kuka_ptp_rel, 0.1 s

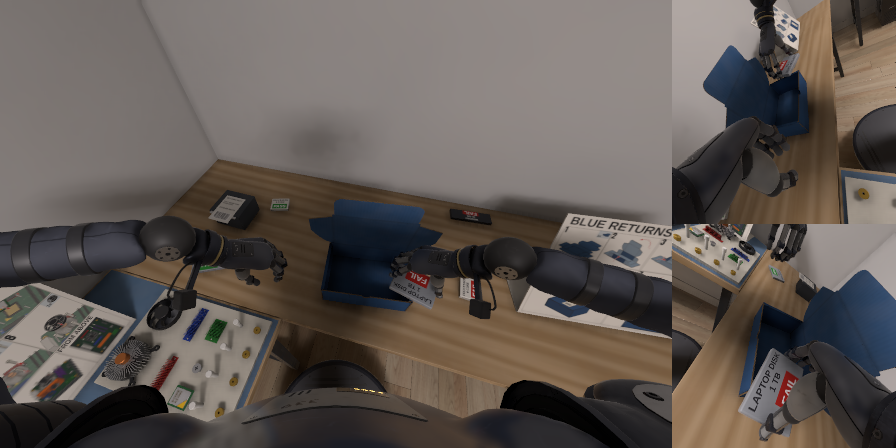R joints 35 77 -63 134 66 -42 -4, 351 -202 129, 0 0 -100, 51 86 0, 96, tips 15 -14 123, 21 105 124, 4 105 125, -12 105 121, -28 98 106. L joints 93 71 -116 136 80 -37 -9, 346 160 173, 0 0 -100, -29 96 0, 30, tips 15 -24 124, 21 -69 125, 4 -70 125, -13 -70 122, -27 -72 109. Torso joints 761. Base. Head -1 52. Camera 125 -1 665, 61 -1 -79, -1 -100 0

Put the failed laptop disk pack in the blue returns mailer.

R: PTP_REL {A1 1.36, A2 -5.16, A3 -0.25, A4 -1.71, A5 -0.56, A6 -3.19, A7 -0.28}
R: GRIP(88.6)
L: PTP_REL {A1 -0.01, A2 0.02, A3 0.00, A4 0.07, A5 -0.10, A6 0.00, A7 0.09}
L: GRIP(30.7)
